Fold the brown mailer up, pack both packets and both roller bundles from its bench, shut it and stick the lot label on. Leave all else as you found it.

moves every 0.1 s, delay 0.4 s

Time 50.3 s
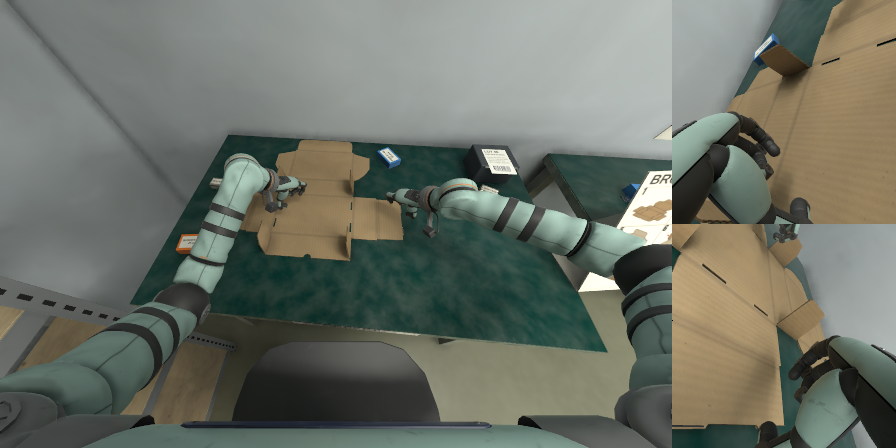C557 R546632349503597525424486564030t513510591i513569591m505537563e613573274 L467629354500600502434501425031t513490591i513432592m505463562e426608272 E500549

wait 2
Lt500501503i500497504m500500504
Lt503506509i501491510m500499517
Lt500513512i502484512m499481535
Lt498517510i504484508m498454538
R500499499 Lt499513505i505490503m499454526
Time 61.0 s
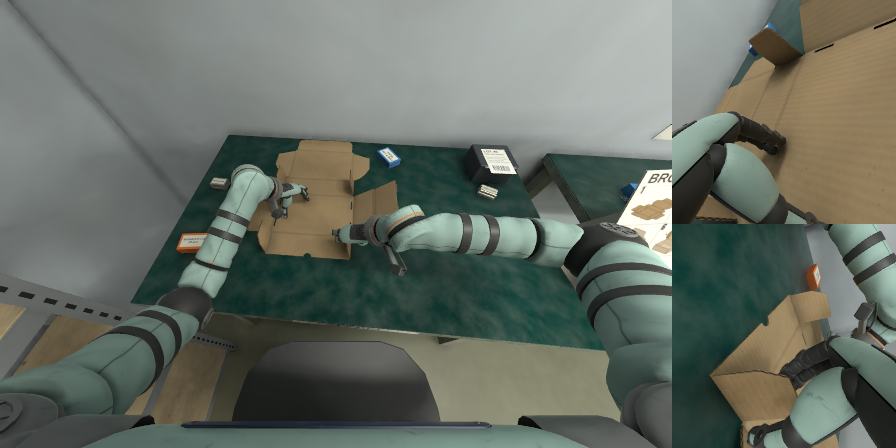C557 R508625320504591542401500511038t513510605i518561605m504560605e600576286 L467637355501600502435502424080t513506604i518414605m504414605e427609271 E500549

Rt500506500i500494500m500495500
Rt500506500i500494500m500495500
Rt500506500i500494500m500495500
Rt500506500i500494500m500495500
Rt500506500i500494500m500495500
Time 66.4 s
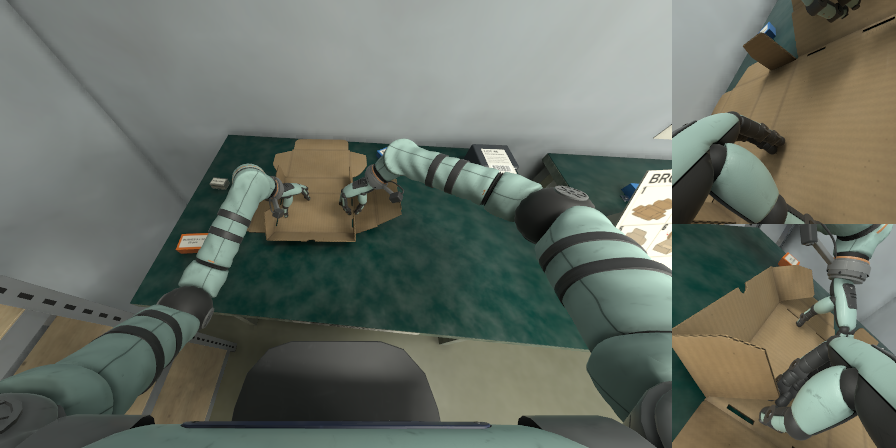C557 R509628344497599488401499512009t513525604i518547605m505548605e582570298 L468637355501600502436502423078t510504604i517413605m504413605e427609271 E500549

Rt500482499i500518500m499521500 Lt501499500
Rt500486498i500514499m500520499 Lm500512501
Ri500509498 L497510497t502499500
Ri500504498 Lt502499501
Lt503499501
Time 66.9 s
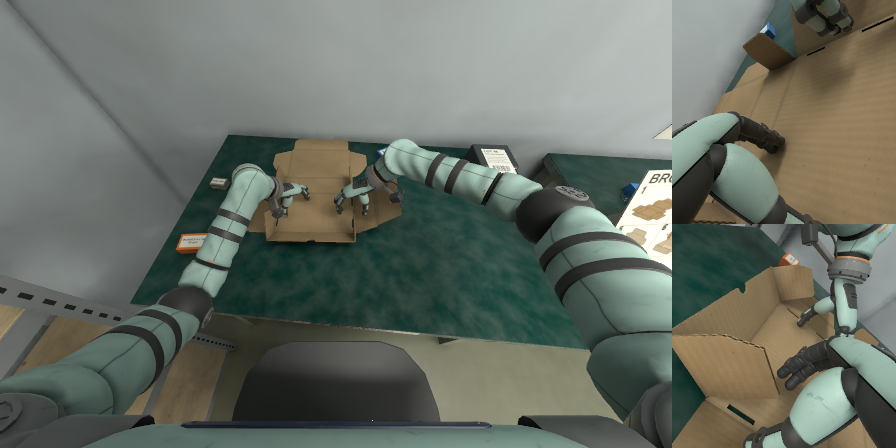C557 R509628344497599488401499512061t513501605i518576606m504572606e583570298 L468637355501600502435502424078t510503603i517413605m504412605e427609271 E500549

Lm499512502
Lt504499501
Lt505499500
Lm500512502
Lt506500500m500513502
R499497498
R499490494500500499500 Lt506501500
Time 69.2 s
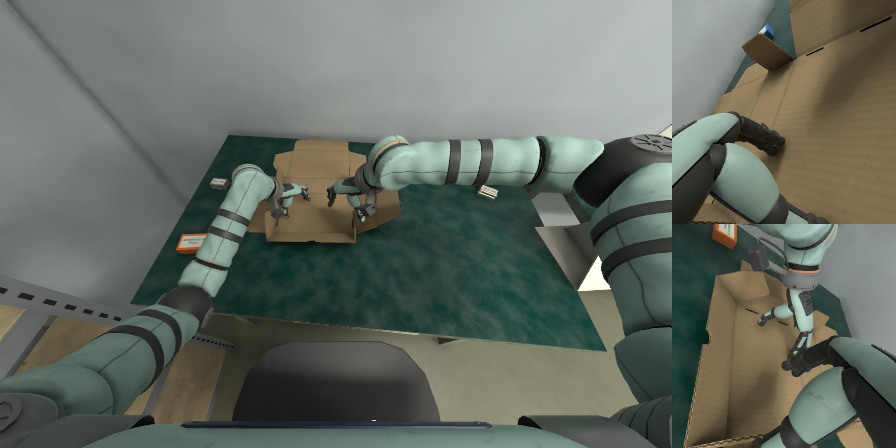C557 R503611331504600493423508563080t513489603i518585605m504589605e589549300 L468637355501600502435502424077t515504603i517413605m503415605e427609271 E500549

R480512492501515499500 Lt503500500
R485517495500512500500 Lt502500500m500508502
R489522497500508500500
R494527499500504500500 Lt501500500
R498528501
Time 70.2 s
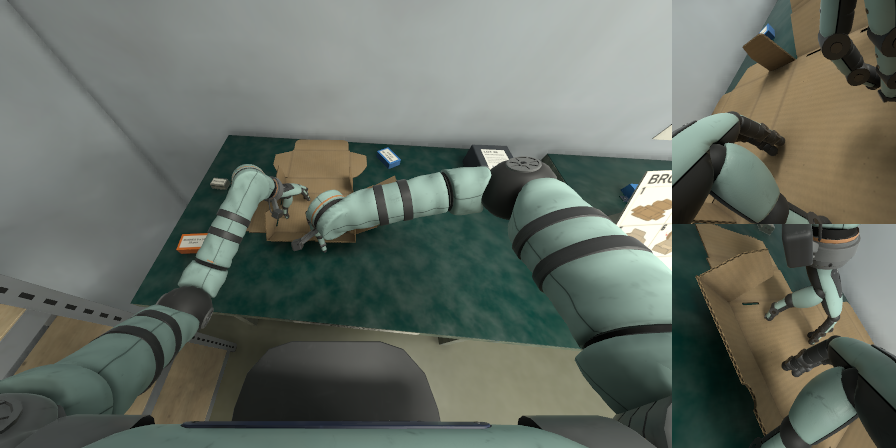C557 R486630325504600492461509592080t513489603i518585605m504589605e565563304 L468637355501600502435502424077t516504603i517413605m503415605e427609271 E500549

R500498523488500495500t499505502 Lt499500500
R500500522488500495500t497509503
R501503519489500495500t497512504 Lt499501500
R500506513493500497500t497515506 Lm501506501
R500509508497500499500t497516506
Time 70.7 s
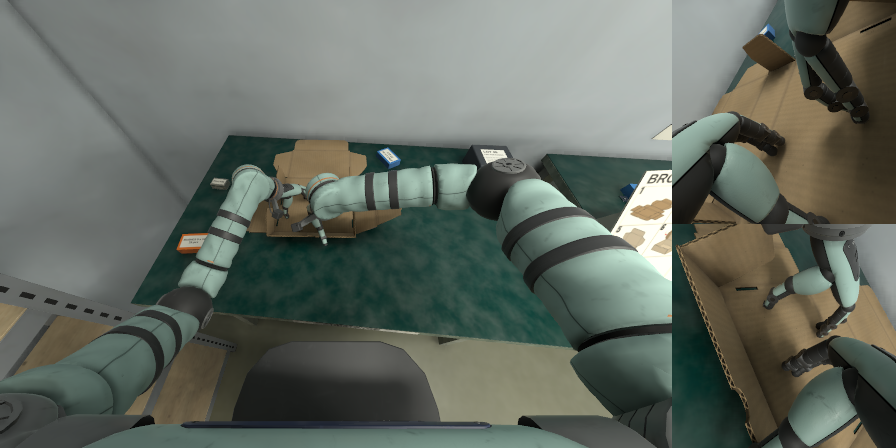C557 R486631334511596475462527589080t515482600i518585605m504589605e558561306 L468637355501600502435502424077t515503603i517413605m503414606e427609272 E500549

R501509504t498519507 Lt498501500
Rt498525509
R501508502501500500500t498527509
Rt498531510
Rt498533510
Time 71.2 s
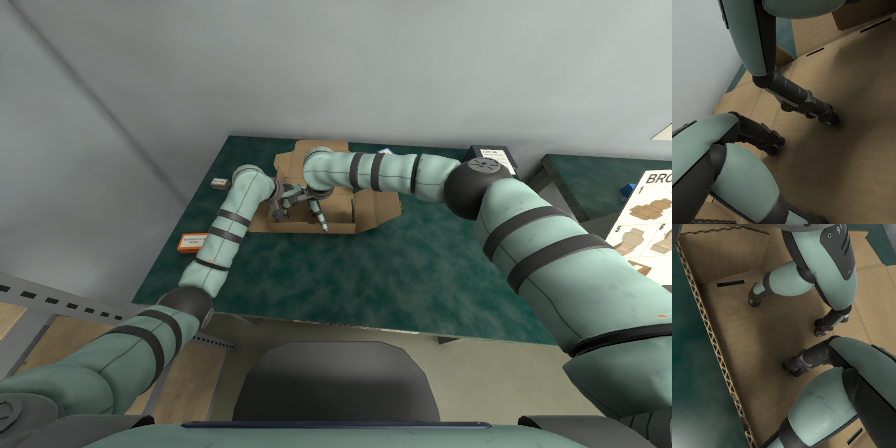C557 R486631340516591461464542583080t513477597i518585605m504589605e551562305 L468637356501600502435502424077t515503603i517413605m503414605e427609272 E500549

Rt499535510
R501509502t499537509 Lm502506501
R501511502t500538509
Rt500539508
hold
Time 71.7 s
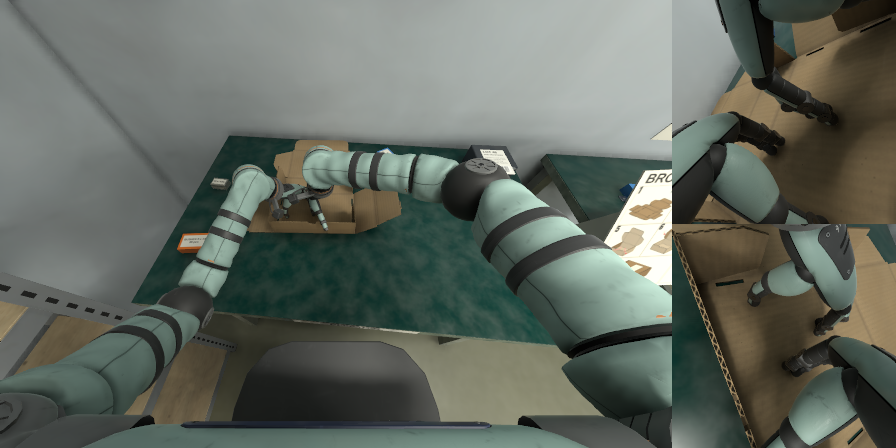C557 R486631340517590460465544583080t512478598i518585605m504589605e550562306 L468637356501600502435502424077t514502603i517413605m503413605e427609272 E500549

hold
R501510504t500527504
Rt500524503
Lm502505502
Rt500524503
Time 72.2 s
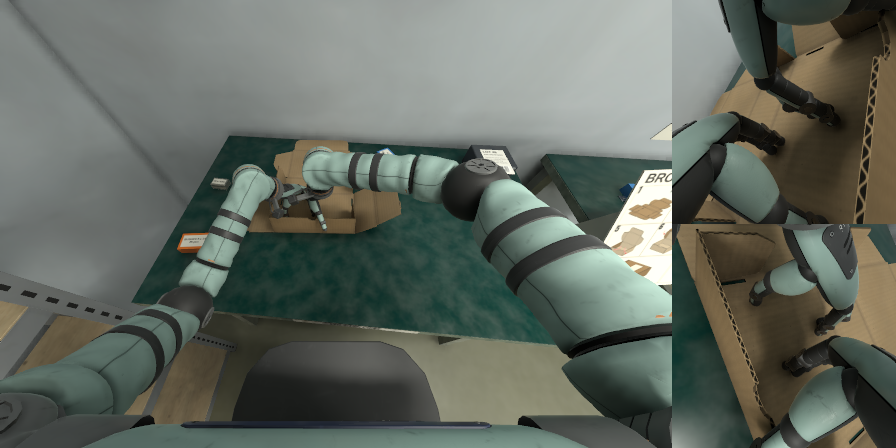C557 R486631340516591461465543583080t512492604i518586605m504589605e551562306 L467637356500600502436501424076t514502604i517413605m503413605e427609273 E500549

Lm501503502
R501510506t499522503
R501511506 Lt500502499
L498510502t499499502i501502500m501504500
Rt498522503m499501501 L497500504t500490502i501508501m500507500
Rm499502501 L496488507t499486501i500512500m500511499
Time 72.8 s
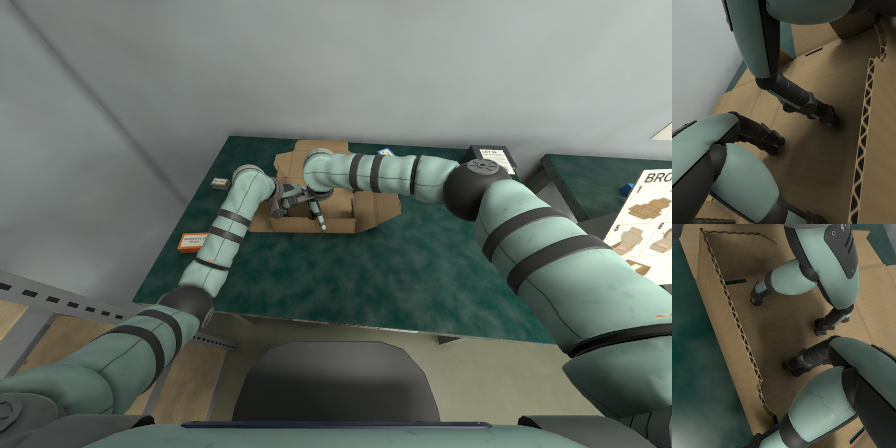C557 R486632340516591462464541584080t514493604i518586605m504589605e551562306 L467637356500600502435502424075t513501604i517413605m504415606e427609273 E500549

R502511505t498522504 L496477510500502500500t500491500i500512500m499511500
Rt498522504 L496474509501504501500t500494499i500510500m499512500
Rm500505500 L496478509501507502500t500492499i500511500m500512500
L496482510502511502500t500490500i500511500m500512500
Rm500506500 L496485511504514503500t500492500i500511500
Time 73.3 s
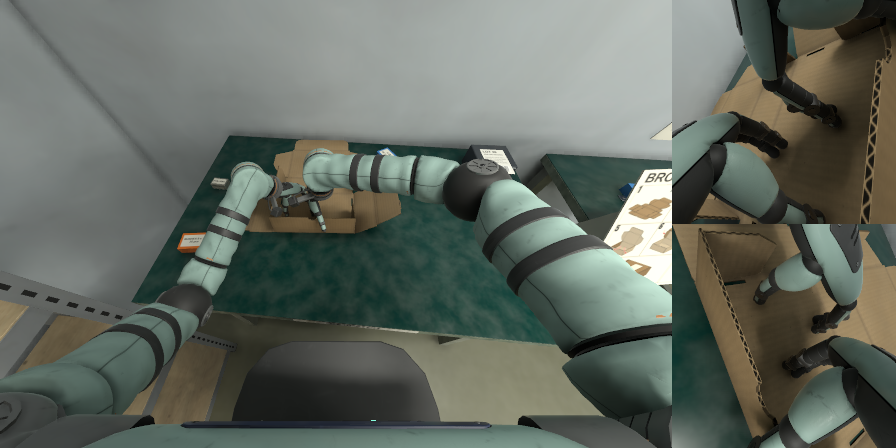C557 R486632340516591462464541584080t513490603i518586605m503587605e551562306 L467634356500600501435500424061t513494605i518421606m504421605e427608274 E500549

Rt498526505 L495487511505515503500t500497500i500506500m500505500
Rm499507499 L496487510505516503500t500498499i500503499
Rt498527505 L496487511504516503500t501485496i500510497m500506498
Rm499508499 L495488512504516503500t500499500i500502500m500501500
L494489512505516503500t501491498i500507499m500504499
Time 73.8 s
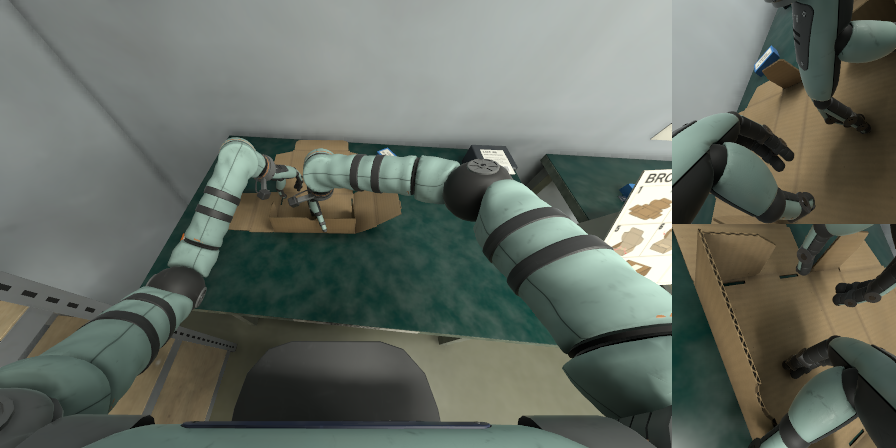C557 R486632340516591463464540584080t513487602i518587605m504587606e552562306 L465622360497600506424501436031t513482605i518438606m503438605e424602281 E500549

Rm499509498 L493492514506516503500t499506502i500496502m500499501
Rt498527504 L492495516506515503500i500497501
Rt498528504 L489498519507514502500
Rm500510498 L487501521508514502500t500503500i500498500
L486504523508515502500
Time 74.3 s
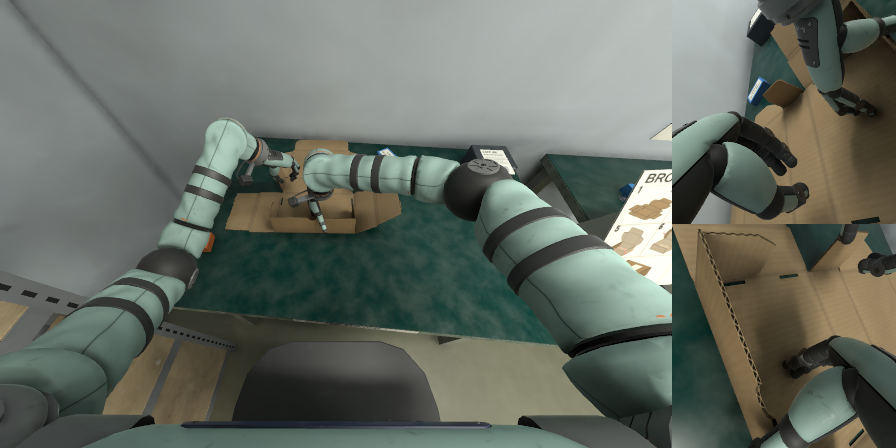C557 R486632340516591463464540584080t513488603i518587605m503587606e552562306 L462614366494598519406501465016t513473603i518446604m503443605e422594288 E500549

Rt498522503m500510498 L485505523508514502500
R502511505t498521503m500511498 L490504517506509501500
Rt498520503
Rt498519503 L499502504
Rt498518503m500512498
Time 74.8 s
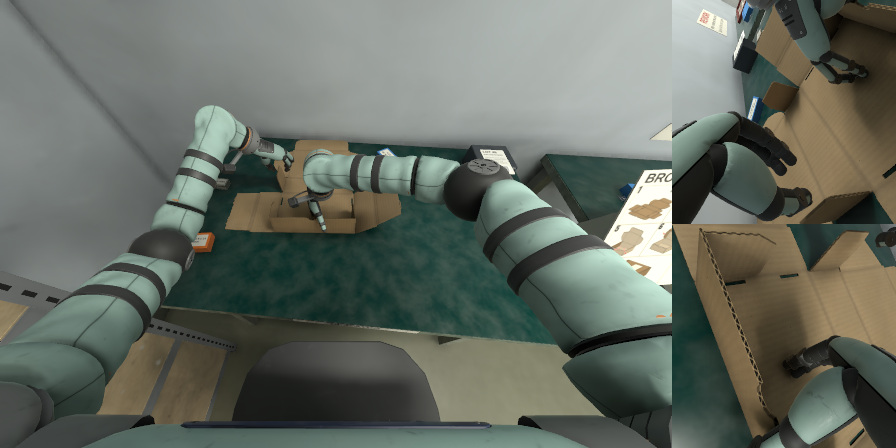C557 R486632340516592463464540584080t513493604i518587605m503588605e552562306 L456613375497594533401501490024t513479604i518442606m503442605e422588293 E500549

Rt498517503
Rt498516503m499513498
hold
Rt497515503m499514497 L500504505
Rm499515497 L500505506
Rt497514503m499516497
hold
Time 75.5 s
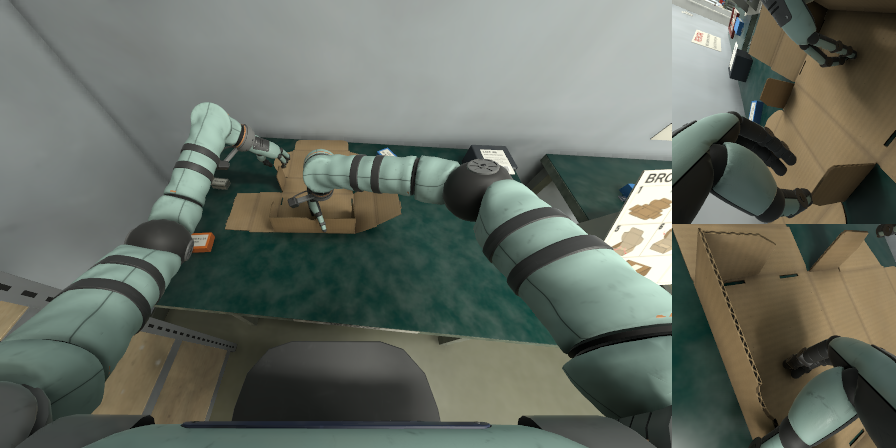C557 R486632340516592463464540584080t513490603i518587605m504587605e552562306 L453614378499592538400500498025t513479604i518442606m503442605e423585294 E500549

Rt498514503m500517497
Rt498513503m500518497
Rm499519496
Rt498512503m499520496
Rt498512502m499521495
Rt498511502 L500504503t500496500i500505500m500505500
Rt498510502m499522495 L501511503t500495500i500506500
Rt497506501m499523494 L501517503i500506500m500505500
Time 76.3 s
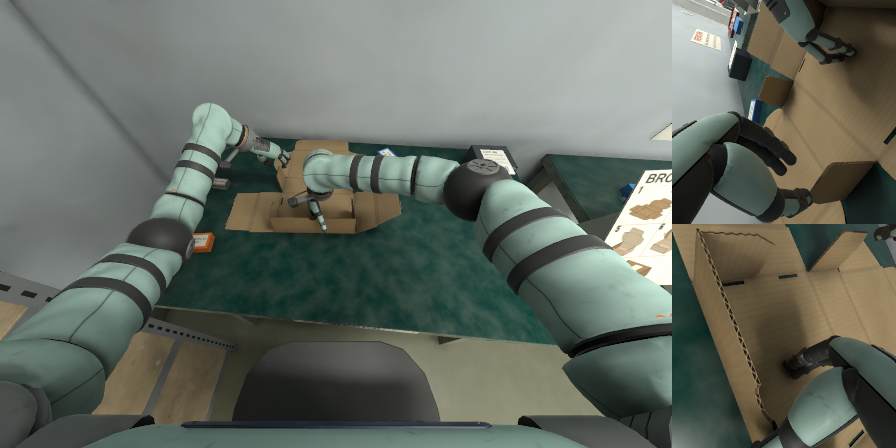C557 R486632340516592463464540585080t512488602i518588605m504586606e552562306 L454615379499593538400500498025t513479604i518442606m503442605e423584295 E500549

Rt497504500 L501519503t500496500i500506500m500505500
Rt497503499m499523493 L502518503t500497500i500506500m500505500
Rm499524493 L502519502t500497500i500506500m500505500
Rt497503500 L502516502t500496500i500507500m500506500
Rm499526492 L501509502t500496500i500506499m500506499
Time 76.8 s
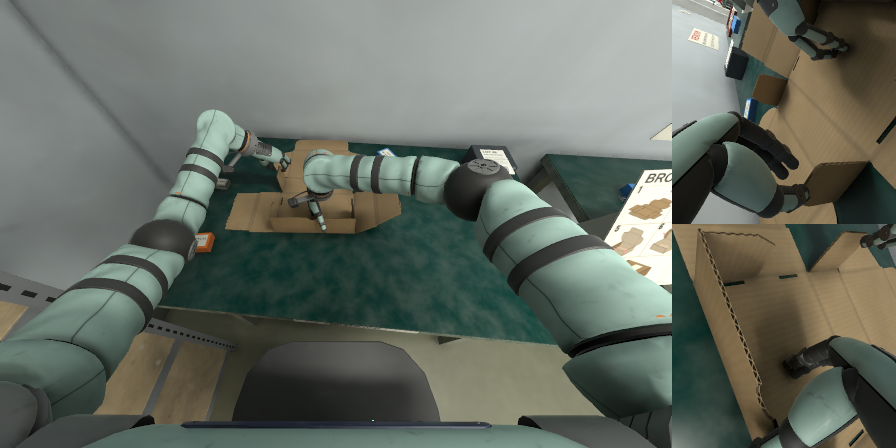C557 R486632340515592464464540585080t513492603i518588605m504587606e552562306 L454619379499593538400500498015t513475604i518448606m503447605e424585295 E500549

Rt497504501m499527492 Lt500496500i500505499m500506499
Rt498504501m499528491 Lt500496500m500504500
Lt501491497i499506498m500502499
Rt498504501m499529491 Lt502479490i498514493m501505496
Lt504469483i498521488m501510493
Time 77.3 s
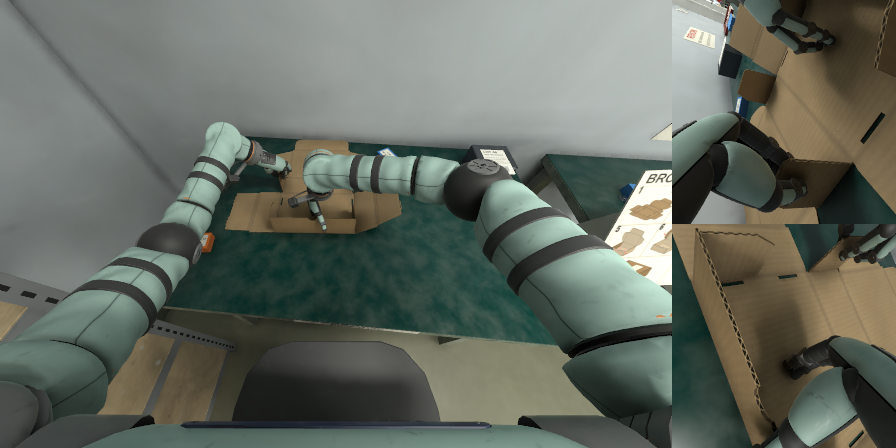C557 R486632340516592463464540585080t512491602i518588605m504585606e552562306 L455626379499593538400500498002t513470604i518457606m503456605e426587294 E500549

Rt498504501
Li497521488
Rm499523492
R503510502
Rm499520493 L499499502
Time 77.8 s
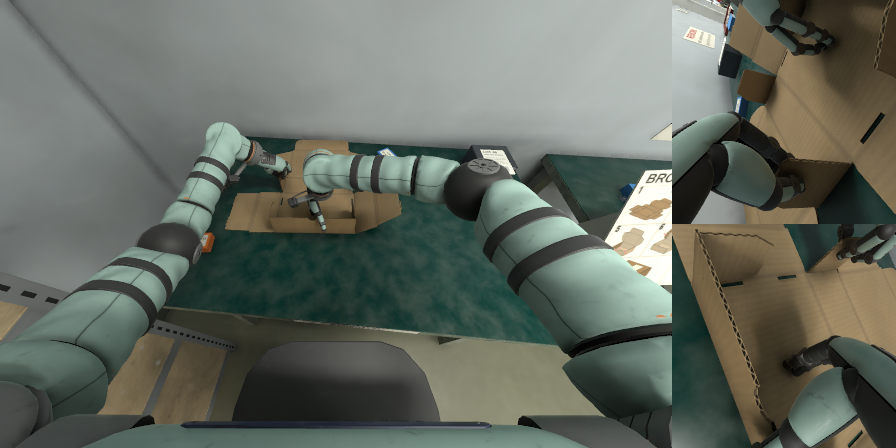C557 R486632340515592464464539585080t513491603i518588605m504591605e552562306 L455626379499593538400500498000t513468604i518458605m505457604e426587294 E500549

Rm500518494
Rm500516496
Rm501513497
Rm501510498
Rm502507499
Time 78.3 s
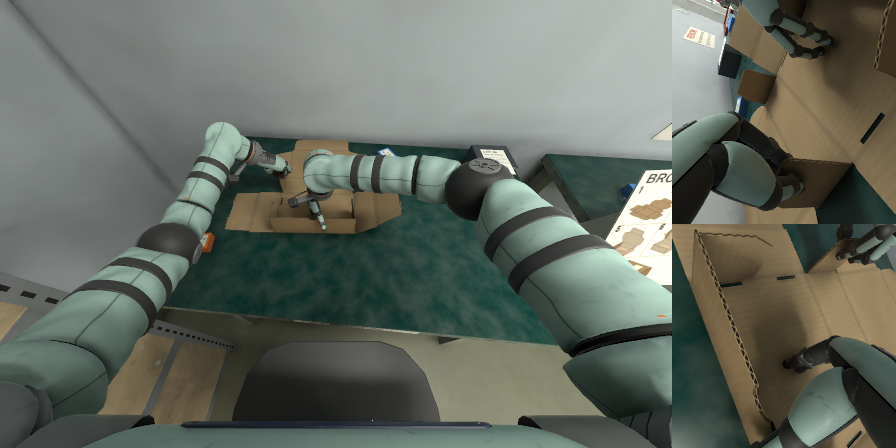C557 R486632340515592465464538585080t514490603i518588605m502597603e552562305 L455626379499593538400500498000t513467604i518458605m506457604e426587293 E500549

Rm503505499 L500499501
Rt496505501m503503500 L500499499501500501500
Rm503501501 L500498497503500501500
Rm503499501 L500497494505499501500
Rt495506501m504498502 L500497491507499502500
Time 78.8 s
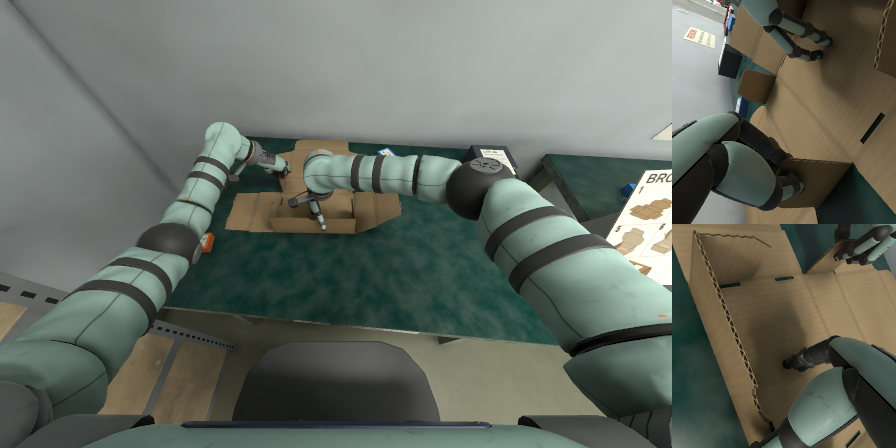C557 R486632341515593466464537586080t514490603i518588605m501600603e552562306 L455626379499593538400500498000t513467604i518458605m506457604e426587294 E500549

Rm504496502 L500497487509499503500e493525479
Rm504494503 L500498485509498503500t505471484m499511494
Rm504492503 L500500484509498503500
Rm504490504 L500502484509499503500
Rt494507501m504488504 L500504484509499503500t506471484m502508496
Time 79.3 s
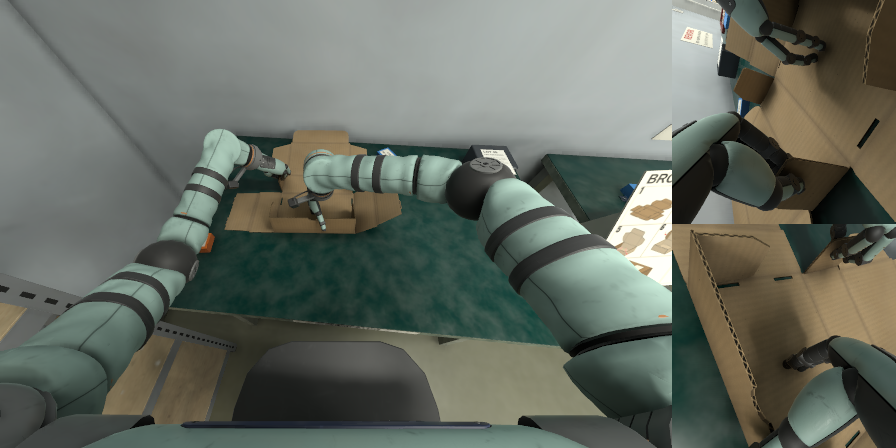C557 R486632341515593466464537586080t514489602i518588605m502599603e552562305 L455625375496588547400497496000t513467604i518458605m506457604e423593288 E500549

Rm504487504 L500506484509499503500
Rm504485504 L500508484509499503500
Rt493507501m504483504 L500508485508499503500
Rm503483504 L500506490505499502500
Rm501485504
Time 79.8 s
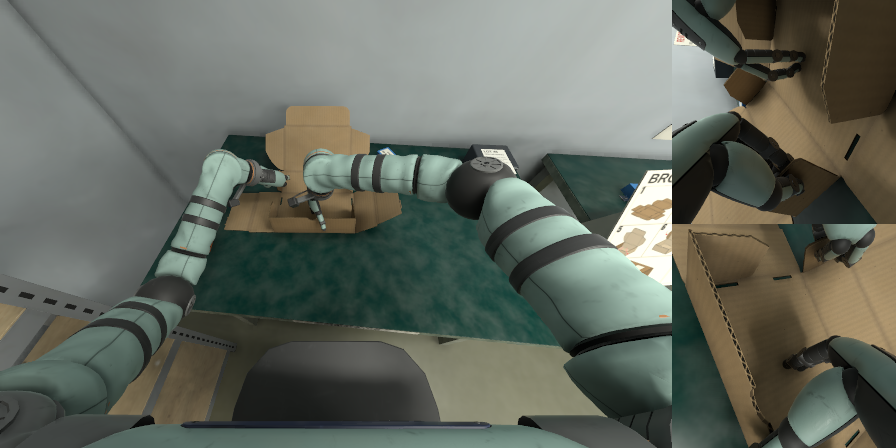C557 R486631341515593466465537586080t514489602i518588605m503599603e552562305 L455625367489576564401492492000t512468604i517458605m503458604e419606272 E500549

hold
hold
R504510500m500498501
Rm500501500
Rt495507501m499503500
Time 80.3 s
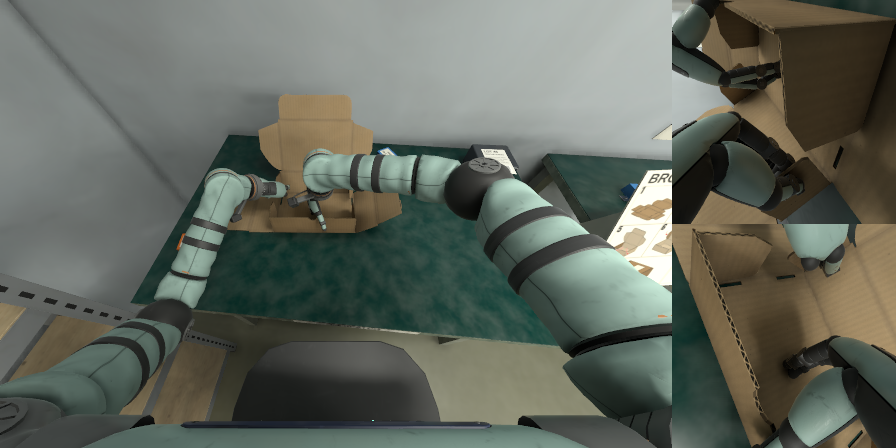C557 R486632340515592464464539585080t512489602i518588605m506583606e552562305 L455627363487570570401491490000t512468604i517458605m504458604e419611266 E500549

Rm499504500 L500502498t507470483
Rt496506501m499506500 L500505497499500501500
Rm498507499 L500508495500499502500
Rm498508499 L499510494501499502500
Rm497510499 L499511493501499502500
R503510502t497505500m497510499 L499512493500499502500
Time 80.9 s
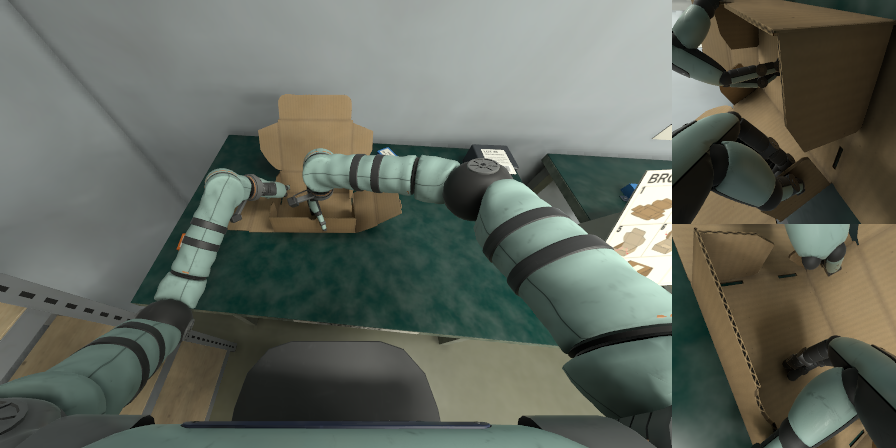C557 R486632340516592463464540584080t512490602i518588605m506582606e552562305 L455627363487570570401491490000t512468604i517458605m504458604e419611266 E500549

Rm496512499 L499512494500499502500
Ri500502499m496513499 L499512495500498502500
Rt498503500m496514498 L499513496500498502500
Ri500503499m496516498 L500513497t505470484m500509496
Rt499503501m496517498
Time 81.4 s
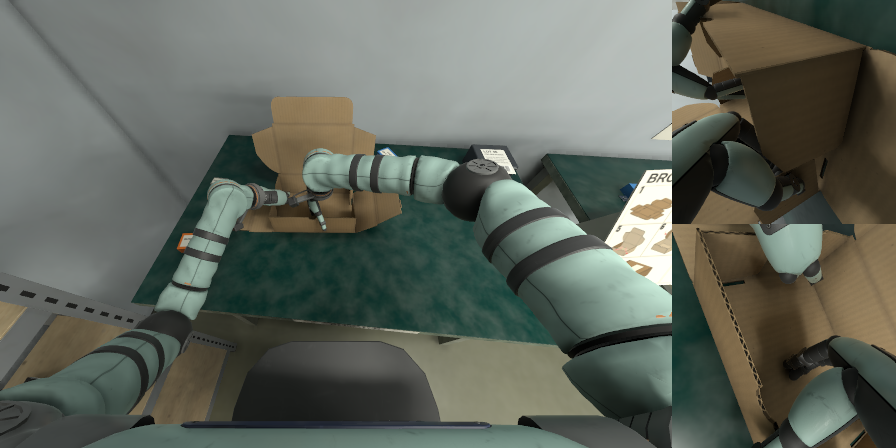C557 R486632340516591463464540584080t512492603i518588605m505583606e551562305 L454630360484567573401488489000t512468604i517458605m504458603e419613262 E500549

R504511502m496519497 L501512498
Ri500504499m496520497
Rm496521496
Rm496522496
Rt499503500i500501500m496523495
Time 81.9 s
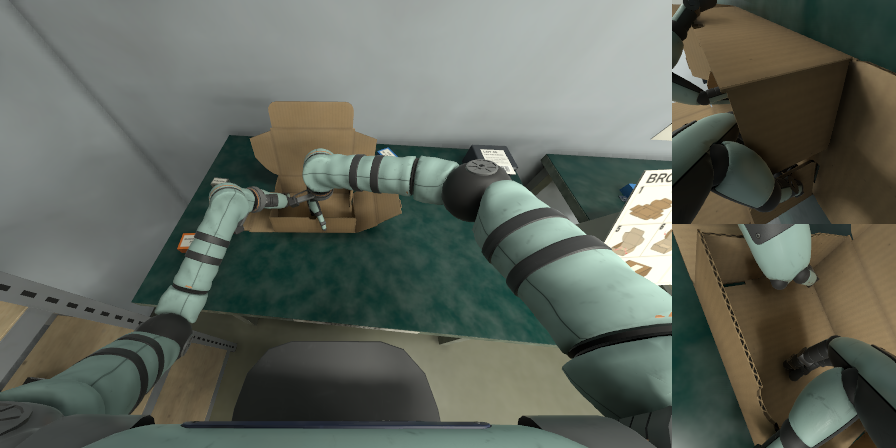C557 R486632340516592463464540584080t512492602i518588605m504583606e551563306 L454632359482567572402487488000t510468604i517459605m501458604e419614261 E500549

Ri501500500m495525495
Rm495526494 L500508499
Rt500502500m495527493
Rm495528492
Ri499500500m495529492
R504511502m495529492
R504511502
Rm496526492 L500507499
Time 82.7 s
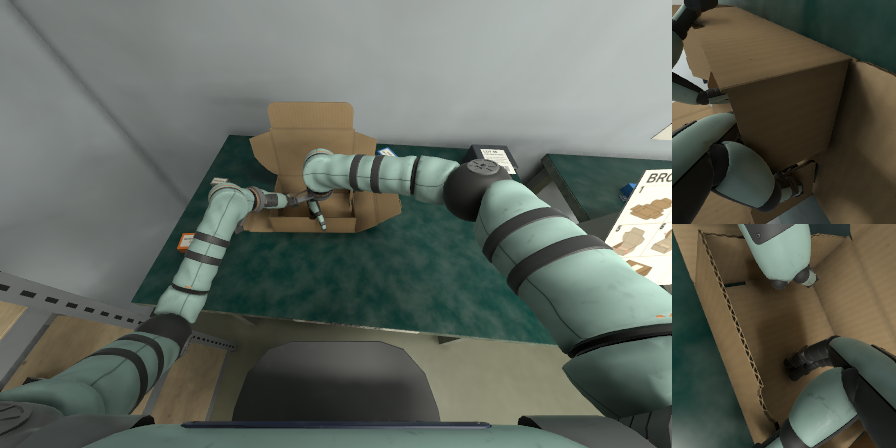C557 R486632340515592463464540584080t512493602i518589604m504584606e552562306 L454632359482567572402487488000t510468604i517459605m501458604e419614261 E500549

R504510501t500508503i500495501m498510498
R504502501497500498500t500506502i500489501m500493500
R504491500498500499500i500486501m500486501
R503481500500500500500t500505501i500488500m501484501 L500507499
R503474499502500501500i500488500m501487501
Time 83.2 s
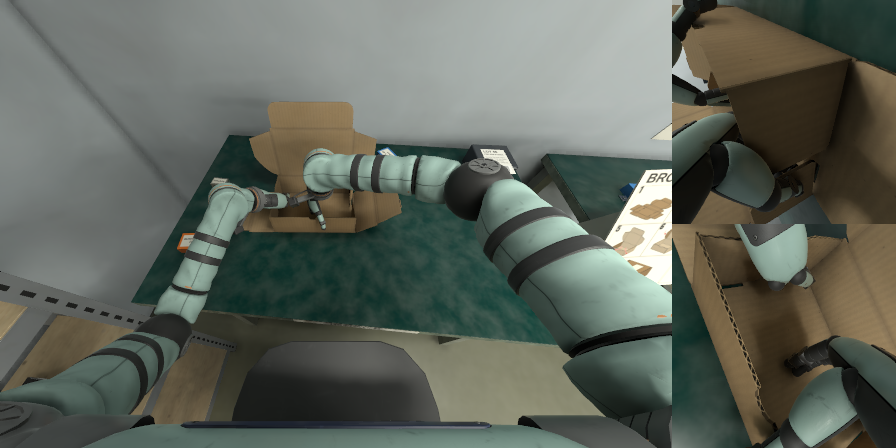C557 R486632340515592465463539585080t513493602i517589604m503592604e552562306 L454632359482567572402487488000t510468604i517458605m501458604e419614260 E500549

R511472498505500501500i500488500m500488500 L500502499
R520471498509501502500i500489500m500488500 L500503499
R530472499512501503500i500495500m500488500 L500505499
R537473501515501503500t500503500i500499500m500499500 L500506499
R541477502515500503500t500517500i500492498m500498499 L500506499
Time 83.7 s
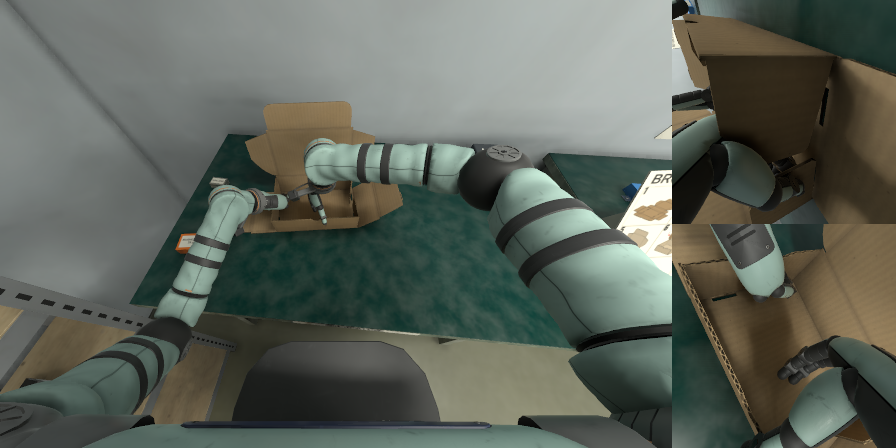C557 R488623339515593467463536586062t513498604i517570605m504576605e556557305 L454632357482566573402486487000t511468604i517459605m502459604e419614257 E500549

R543483502515497504500t499503500i500498500m500498500 L500507499
R545491504514495504500t500505500m500495500
R548497505514494504500t500506500
R549499506514493504500t500512500m500497500e549504470
R549500506514492504500t500513499i500492498m500496499e546502466 L499507499
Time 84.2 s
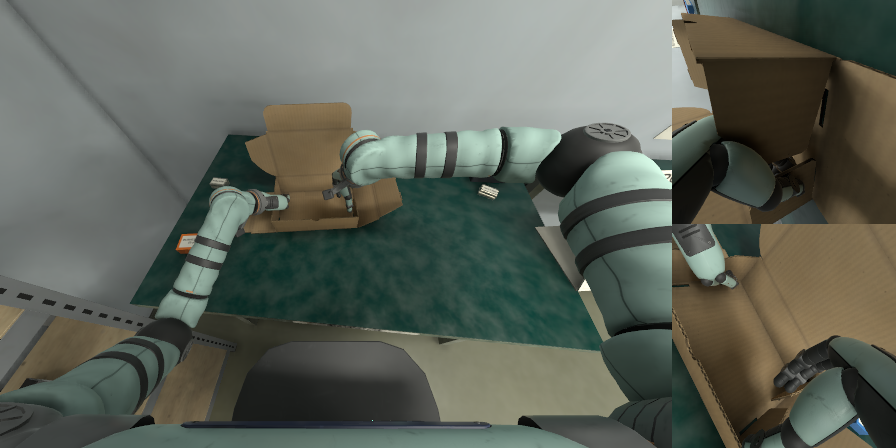C557 R506609341508599493462510592044t513506605i517559605m503566605e578548303 L454633358481566573402486487000t512469604i517459605m502459604e419615257 E500549

R549500505514492504500t500501500i501500500m500499500
R549501505514493503500t500502500
R547506504510495502500i500504501 L498506500
R542510502505497501500
R525507501502499501500
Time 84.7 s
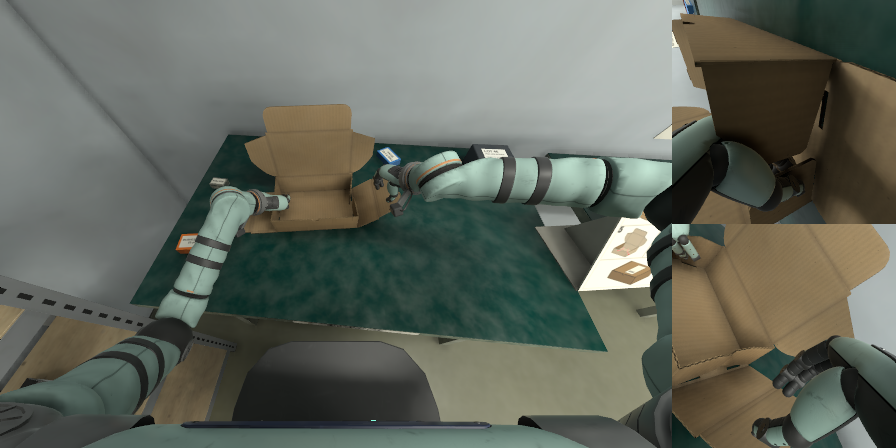C557 R532608345499598521451481585029t513517604i517557605m503560605e606549288 L454633358481566573402486487000t512469604i517459605m502459603e419615257 E500549

R508502500t500501500 Lt504470483m502507496
hold
hold
hold
hold
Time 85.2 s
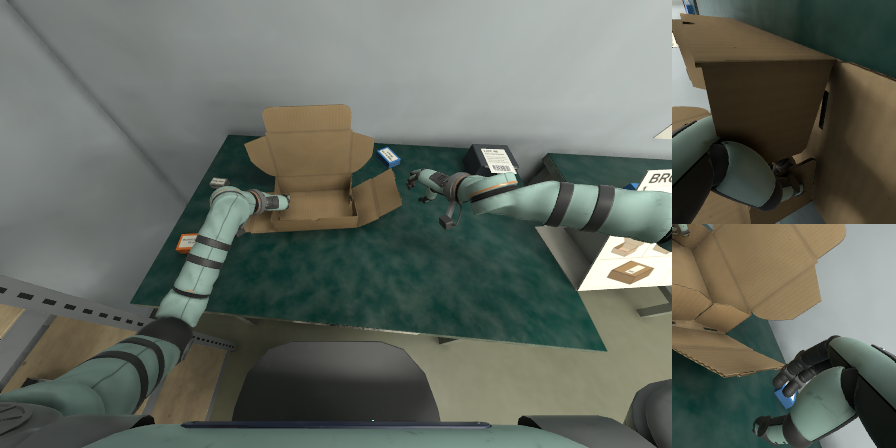C557 R552611347494594533446469578030t513517605i517560605m503561605e621550272 L454633358481566573402486487000t512469604i517459605m502459603e419614258 E500549

hold
R498498499
L498506499
hold
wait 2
Re502516495
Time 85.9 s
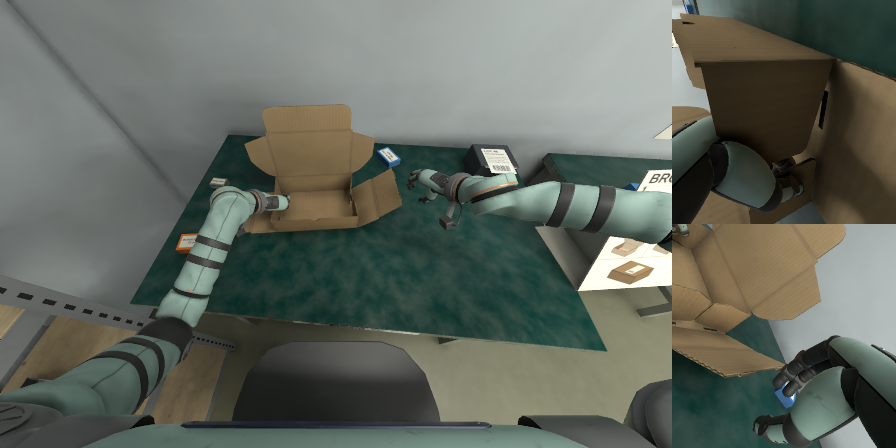C557 R552611346494594533446469578030t513518605i517560605m503561605e621550271 L454633358481566573402486487000t511469604i517459605m502459603e419614258 E500549

Re503529490
R499500500e501532490
Re499533490 Lt504470484i498521488m502506497
Re497536489
Re494539488
Re490542488
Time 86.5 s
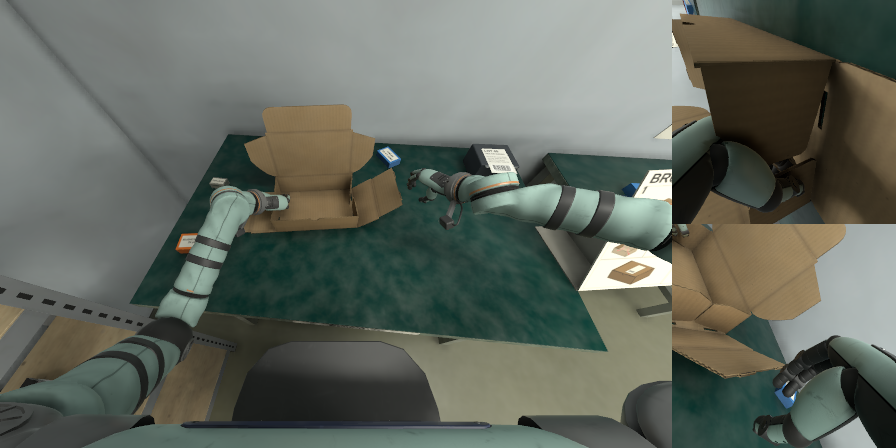C557 R552610346494594533446469578030t513518605i517560605m503561605e622559268 L454633358481566572402486487000t511469604i517459605m502459603e419614258 E500549

Re486544488
Re486536490
hold
hold
hold
